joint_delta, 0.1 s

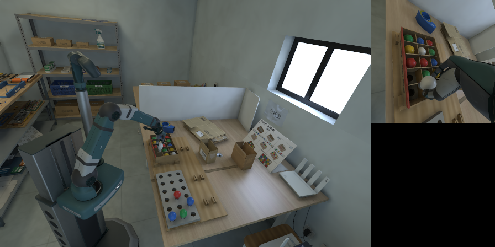R joints -75 25 102 26 -8, 191 539 922, 4 -19 -98, 14 97 -18, 25, tips 15 19 124, 15 74 126, 6 45 63. Torso joints 559. Base. Camera 692 -426 1761, -27 82 -51, 93 37 10

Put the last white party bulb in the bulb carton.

R468527489478508485t501507499i501493499m500500500 B500500500
